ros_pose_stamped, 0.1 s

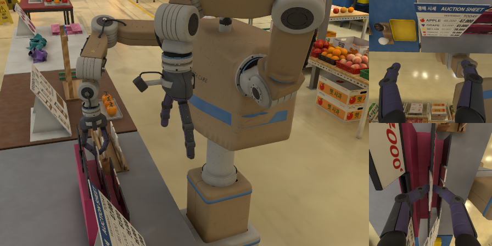R 400 -179 202, -3 0 -100, -100 6 3, 0, tips 0 -8 145, 0 8 146. L 312 354 511, 0 0 -100, 0 -100 0, 126, tips 0 75 146, 0 -74 147. Base. Camera 579 1021 888, -35 -83 -44, -92 39 2
right_pose: {position: {x: 0.3995, y: -0.1794, z: 0.2024}, orientation: {x: 0.685, y: -0.728, z: -0.011, w: 0.013}}
right_gripper: {position: 0.0000}
right_thumb: {thumb_x: 0.0000, thumb_y: -0.0080, thumb_z: 0.1453}
right_index: {index_x: 0.0000, index_y: 0.0082, index_z: 0.1461}
left_pose: {position: {x: 0.3117, y: 0.3541, z: 0.5105}, orientation: {x: -1.000, y: 0.000, z: 0.001, w: 0.000}}
left_gripper: {position: 0.1261}
left_thumb: {thumb_x: 0.0000, thumb_y: 0.0745, thumb_z: 0.1460}
left_index: {index_x: 0.0000, index_y: -0.0741, index_z: 0.1465}
base: {forward: 0.0000, left: 0.0000, turn_left: 0.000}

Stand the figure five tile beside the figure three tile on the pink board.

right_pose: {position: {x: 0.3984, y: -0.1799, z: 0.1992}, orientation: {x: 0.685, y: -0.728, z: -0.011, w: 0.014}}
right_thumb: {thumb_x: 0.0000, thumb_y: 0.0018, thumb_z: 0.1406}
right_index: {index_x: 0.0000, index_y: -0.0067, index_z: 0.1386}
left_pose: {position: {x: 0.3117, y: 0.3543, z: 0.5105}, orientation: {x: -1.000, y: 0.000, z: 0.001, w: 0.001}}
